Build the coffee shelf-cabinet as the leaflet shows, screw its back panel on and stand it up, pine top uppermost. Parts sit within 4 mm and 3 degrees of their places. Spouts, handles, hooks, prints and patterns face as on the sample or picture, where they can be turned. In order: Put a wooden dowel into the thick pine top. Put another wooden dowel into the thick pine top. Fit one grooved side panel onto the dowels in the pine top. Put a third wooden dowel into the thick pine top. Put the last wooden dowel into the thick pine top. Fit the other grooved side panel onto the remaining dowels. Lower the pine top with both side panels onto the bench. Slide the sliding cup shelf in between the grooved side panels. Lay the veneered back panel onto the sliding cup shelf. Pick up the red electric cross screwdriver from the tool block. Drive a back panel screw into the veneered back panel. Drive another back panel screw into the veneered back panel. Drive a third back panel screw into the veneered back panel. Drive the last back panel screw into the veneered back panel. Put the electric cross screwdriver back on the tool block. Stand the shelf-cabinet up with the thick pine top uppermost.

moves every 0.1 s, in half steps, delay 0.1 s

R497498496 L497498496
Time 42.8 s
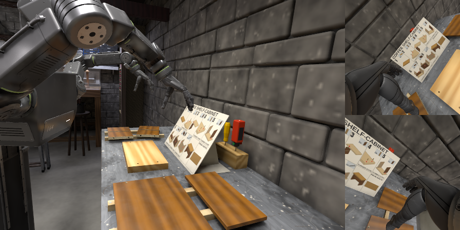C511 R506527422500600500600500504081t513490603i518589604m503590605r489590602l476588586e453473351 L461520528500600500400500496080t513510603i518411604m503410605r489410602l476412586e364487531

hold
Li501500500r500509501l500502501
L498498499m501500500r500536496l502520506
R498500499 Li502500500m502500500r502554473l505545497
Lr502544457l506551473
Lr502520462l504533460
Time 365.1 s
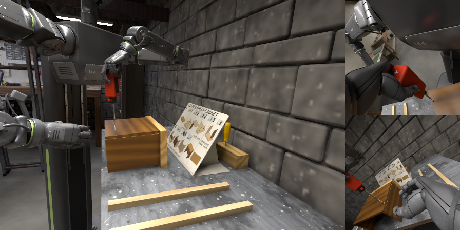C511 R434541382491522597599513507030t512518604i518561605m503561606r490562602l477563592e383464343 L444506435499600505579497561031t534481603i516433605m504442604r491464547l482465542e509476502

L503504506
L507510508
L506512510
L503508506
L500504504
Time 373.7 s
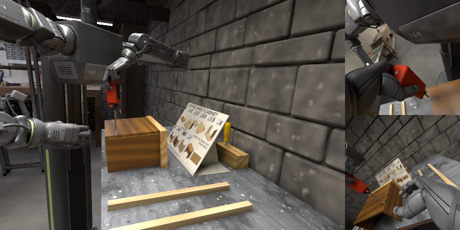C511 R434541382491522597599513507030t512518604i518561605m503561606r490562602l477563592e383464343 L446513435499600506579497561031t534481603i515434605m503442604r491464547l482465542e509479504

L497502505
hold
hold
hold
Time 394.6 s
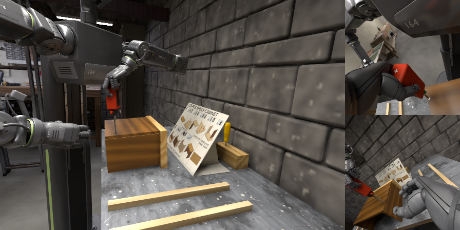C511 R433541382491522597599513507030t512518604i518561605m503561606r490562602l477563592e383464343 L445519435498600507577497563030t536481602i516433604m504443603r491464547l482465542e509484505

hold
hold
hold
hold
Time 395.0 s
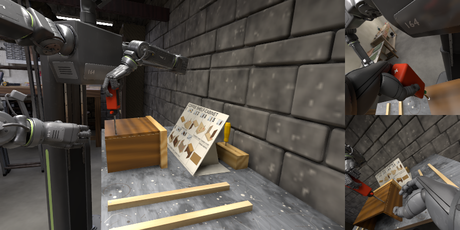C511 R433541382491522597599513507030t512518604i518561605m503561606r490562602l477563592e383464343 L445519435498600507577497564030t536481602i516433604m504443603r491464547l482465542e509484505

hold
hold
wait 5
L501524507
hold
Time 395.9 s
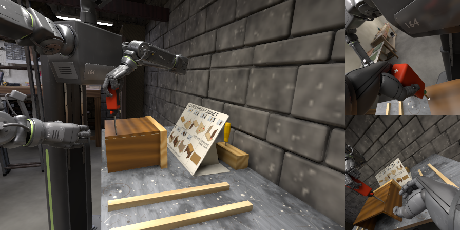C511 R433541382491522597599513507030t512518604i518561605m503561606r490562602l477563592e383464343 L445519435498600507577497564030t536481602i516433604m504443603r491464547l482465542e509484505

hold
L503524506
L503524506503506499500
hold
hold
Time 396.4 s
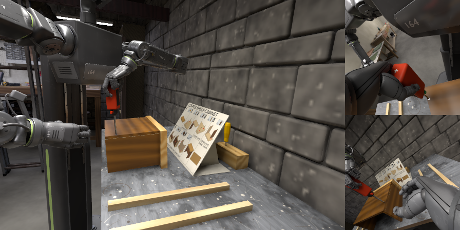C511 R433541382491522597599513507030t512518604i518561605m503561606r490562602l477563592e383464343 L445520435498600507577497563030t537481602i516433604m504443603r491464547l482465542e509484505

hold
L502512505
L500498504
L496484503
L496472503
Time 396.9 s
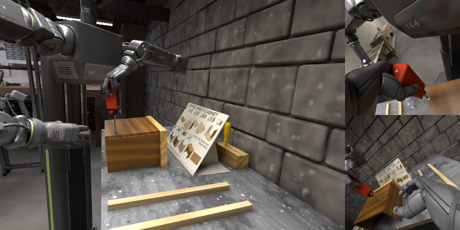C511 R434541382491522597599513507030t512518604i518561605m503561606r490562602l477563592e383464343 L445519435498600508578497563031t534481602i516433604m504442604r491464547l482465542e509484505

L506462505501502498500
L521458511500496500500t496468488i500517497m500515494e507472522
L558466523498486499500t500468488e509480561
L594480536497478501500t502468487e506492596
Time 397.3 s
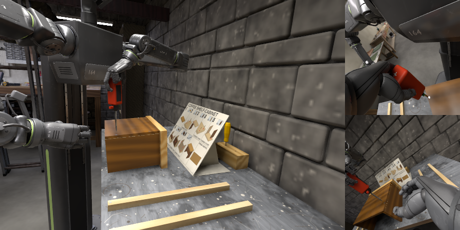C511 R434541382491522597599513507030t512518604i518561605m503561606r490562602l477563592e383464343 L447513436499600508577496563035t524483604i519432605m504438605r491464547l482465542e509480505

L622488543497472501500e501500615
L631488548499470502500t500468488i499518497e494498614
L630480550500468500500e488494609
L628474549500468500500t499469488e484490600
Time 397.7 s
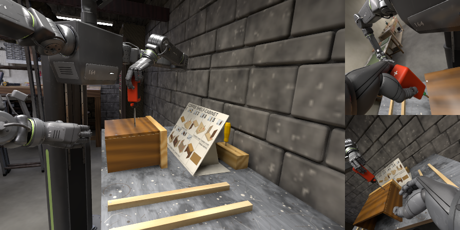C511 R434541382491522597599513507030t512518604i518561605m503561606r490562602l477563592e383464343 L468511443496600506566498575033t530482603i518432605m504440604r491464547l482465542e510479523

L625466550498466499500e480486591
L625464550498464499500e479484579
L624456551498464499500e478472572
L623452553499462502500t496470489m500511495e479464561
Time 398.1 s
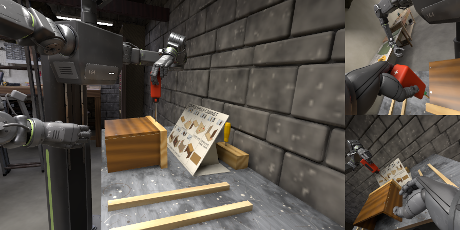C511 R434541382491522597599513507030t512518604i518561605m503561606r490562602l477563592e383464343 L490505451495600504549499587031t533482603i517433605m504442604r491464547l482465542e506477539

L621446554497462501500e479464550
L618444555497460501500e479464545
L616440554498460499500e481462535
L616438554498458499500e484460526
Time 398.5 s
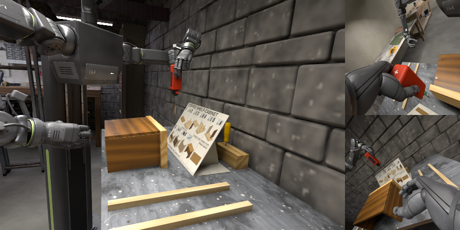C511 R434541382491522597599513507030t512518604i518561605m503561606r490562602l477563592e383464343 L511497460493600501529501596031t534481602i517433605m504442604r491464547l482465542e503472549

L615438556500454500500e484456521
L614440558497452501500e488462514
L616444558497448501500e490470511
L617454561497444501500
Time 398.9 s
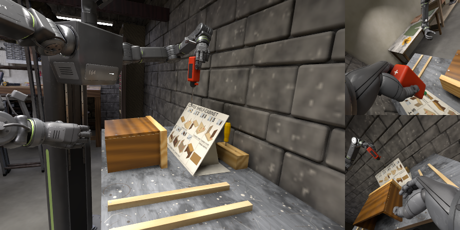C511 R434541382491522597599513507030t512518604i518561605m503561606r490562602l477563592e383464343 L531486469492600498502502600031t534481602i517433605m504442604r491464547l482465542e500465554

L619472562497438501500
L619496562497434501500
L612530558498434499500
L602560551498436499500
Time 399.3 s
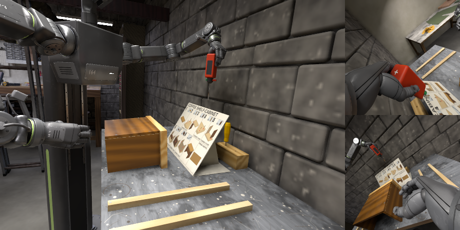C511 R434541382491522597599513507030t512518604i518561605m503561606r490562602l477563592e383464343 L552483480492599494466503594031t534481602i517433605m504442604r491464547l482465542e499463555

L582584541498444499500
L567592531498452499500
L547584522498464499500
L531566514498474499500
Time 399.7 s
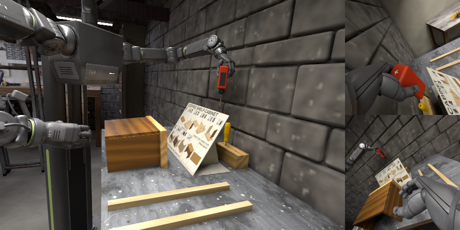C511 R434541382491522597599513507030t512518604i518561605m503561606r490562602l477563592e383464343 L566497487494599491438504578031t534481602i517433605m504442603r491464547l482465542e498467556

L517538507
hold
Li499517497m501510496
L496498500
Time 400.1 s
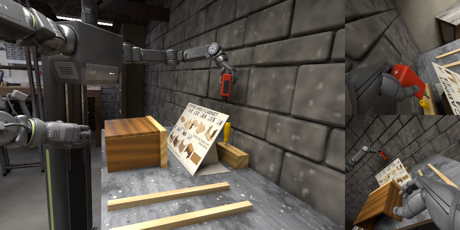C511 R434541382491522597599513507030t512518604i518561605m503561606r490562602l477563592e383464343 L570504488495599489432505573031t534481602i517433605m504442603r491464547l482465542e499470556

hold
Li501515498 B499500501
B495505506
B487514515
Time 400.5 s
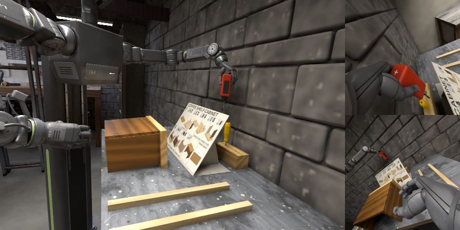C511 R434541382490522597599513507030t512518604i518561605m503561606r490562602l477563592e383464343 L570504488496599490431505573030t534481602i515434605m504442604r491464547l482465542e498470556

B478525526
B469533536
B462540545
B457545550
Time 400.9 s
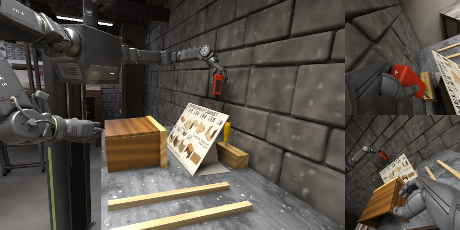C511 R436541399482522596598513515030t512518604i518561605m503561606r490562602l477563592e387464354 L563504516496599490426504567030t534481602i515434605m504442604r491464547l482465542e488470575

B455547552
B455546551
L498496495 B458542548
B463538543
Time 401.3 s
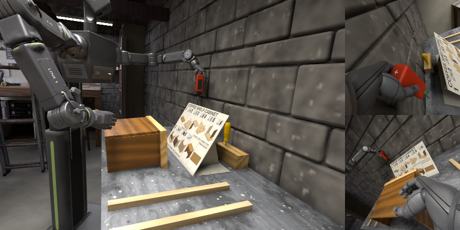C511 R436541432468522592595513530030t512518604i518561605m503561606r490562602l477563592e395464378 L544504567498599489417505555030t534481602i515434605m504442604r491464547l482465542e462470612

B471531535
B479523525
B489512514
hold
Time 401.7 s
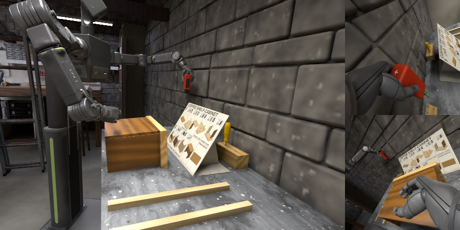C511 R434540452460523589591513538030t512518604i518561605m503561606r490562602l477563592e399464396 L529504596499599488412505547030t534481602i515434605m504442604r491464547l482465542e441470635

hold
hold
hold
hold
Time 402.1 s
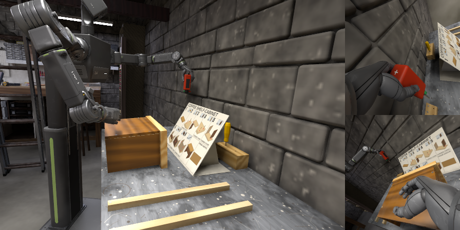C511 R435541450459522589591513539030t512518604i518561605m503561606r490562602l477563592e399464397 L530504594499599489412504547030t534481602i515434605m504442604r491464547l482465542e440470636

hold
hold
hold
hold
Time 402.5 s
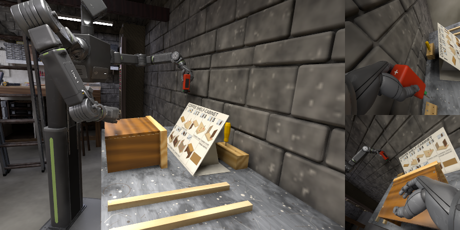C511 R434541451459522589591513538030t512518604i518561605m503561606r490562602l477563592e399464397 L529504596499599489412505547030t534481602i515434605m504442604r491464547l482465542e439470637

hold
hold
hold
L503514504500494500500
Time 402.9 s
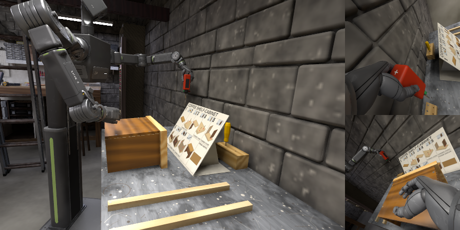C511 R435541451459522589591513538030t512518604i518561605m503561606r490562602l477563592e399464397 L529504595499599489412505547030t534481602i515434605m504442604r491464547l482465542e439470637

L508538506500488500500
L517568511500480500500
L524590515500472500500
L530608520500466500500
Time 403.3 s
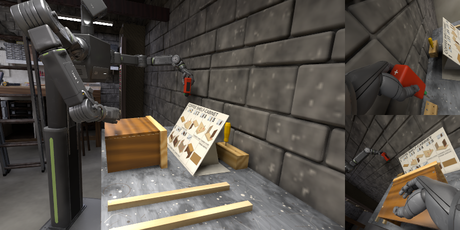C511 R435541451459522589591513538030t512518604i518561605m503561606r490562602l477563592e399464397 L531512596500599489408504539030t534481602i515434605m504442604r491464547l482465542e440472637

L532616521500464500500
L530616520499464497500e523536478
L529608518499468497500e526530473
L522588514501474498500e523530474
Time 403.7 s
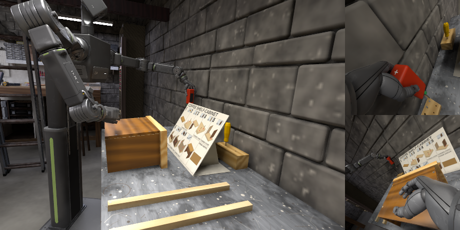C511 R435541451459522589591513538030t512518604i518561605m503561606r490562602l477563592e399464397 L537532600502599489402504519030t534481602i515434605m504442604r491464547l482465542e442478634

L515564510501480498500e521524477
L506536505
hold
L497500501500498500500
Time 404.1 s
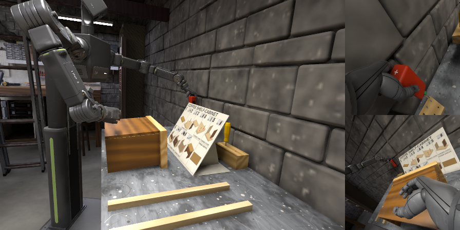C511 R435541451459522589591513538030t512518604i518561605m503561606r490562602l477563592e399464397 L540543602504599489400505509030t534481602i515434605m504442604r491464547l482465542e445482630

hold
L497496501
L497498501
L497506501501500498500
L497516501503500499500
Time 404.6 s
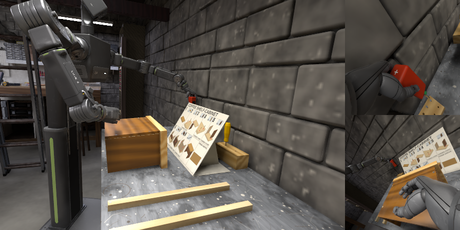C511 R435541451459522589591513538030t512518604i518561605m503561606r490562602l477563592e399464397 L540544602504599490400504508030t534481602i515434605m504442604r491464547l482465542e446482630

L497522501
L497522501504500500500
L496514500
hold
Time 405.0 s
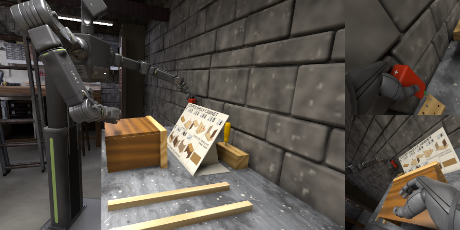C511 R435541451459522589591513538030t512518604i518561605m503561606r490562602l477563592e399464397 L540548602504600492400504508030t534481602i515434605m504442604r491464547l482465542e446484629

hold
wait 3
L498496499
L499496497
hold
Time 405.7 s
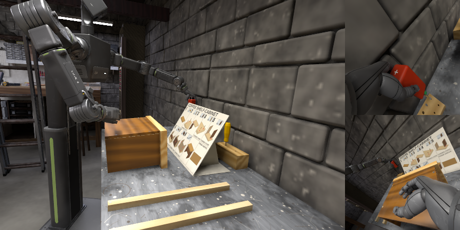C511 R435541451459522589591513538030t512518604i518561605m503561606r490562602l477563592e399464397 L540548602504600492400504508030t534481602i515434605m504442604r491464547l482465542e446484629

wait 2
L496496500
L495498502
L495500502
L495504502
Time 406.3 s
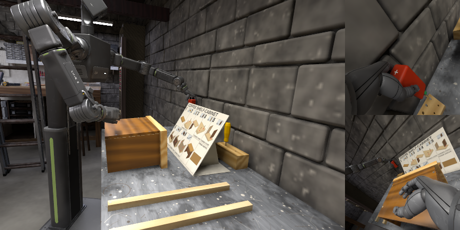C511 R435541451459522589591513538030t512518604i518561605m503561606r490562602l477563592e399464397 L540548602504600492400504508030t534481602i515434605m504442604r491464547l482465542e446484629

L496506500
L496508500
L496510498
L497512501
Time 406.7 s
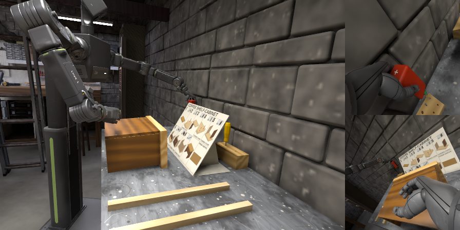C511 R434541451459522589591513538030t512518604i518561605m503561606r490562602l477563592e399464397 L540550602504600492400505508030t535481602i515434605m504442604r491464547l482465542e446485629

hold
L497508501499500502500
hold
hold
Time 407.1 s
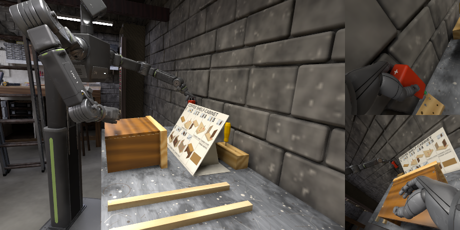C511 R434541451460522589591513538030t512518604i518561605m503561606r490562602l477563592e399464397 L540550601504600492400505508030t535481602i515434605m504442603r491464547l482465542e446485629

hold
L496508503
hold
hold
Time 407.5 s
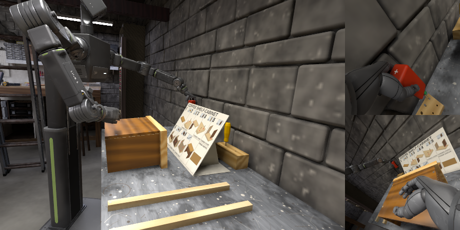C511 R434541451459522589591513538030t512518604i518561605m503561606r490562602l477563592e399464397 L540550601504600491400505508030t535481602i515434605m504442603r491464547l482465542e447485628

hold
L496494503
L497482501
L497468501
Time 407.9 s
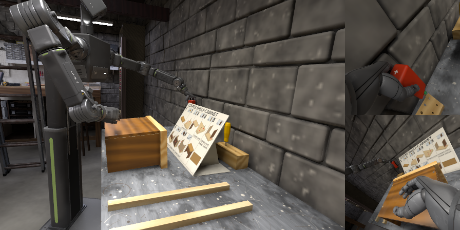C511 R434541451459522589591513538030t512518604i518561605m503561606r490562602l477563592e399464397 L540550602504600492400504508030t535481602i515434605m504442604r491464547l482465542e447485629

L498456499
L496452498
L496458498
L496470498
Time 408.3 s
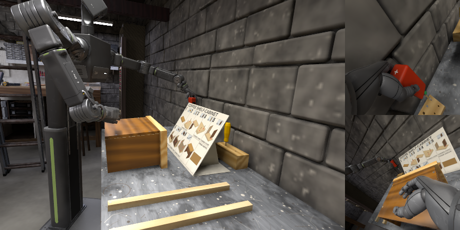C511 R434541451459522589591513538030t512518604i518561605m503561606r490562602l477563592e399464397 L540544601503600492400504508030t535481602i515434605m504442604r491464547l482465542e446483630

hold
hold
hold
hold
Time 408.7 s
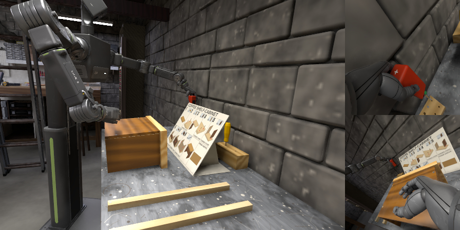C511 R435541451459522589591513538030t512518604i518561605m503561606r490562602l477563592e399464397 L540542601503600492400504508030t535481602i515434605m504442604r491464547l482465542e445482630

L482492486500504500500
L465488468500510500500
L441482444501518498500e482484522
L423478428501526498500
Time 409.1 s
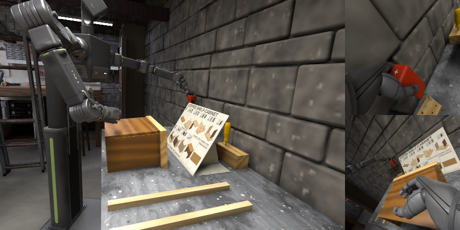C511 R435541451459522589591513538030t512518604i518561605m503561606r490562602l477563592e399464397 L537541598503600492401504512030t535481602i515434605m504442604r491464547l482465542e444481631

L408472413501530498500
L399466409500534500500
L396460410500536500500
L395456411500540500500
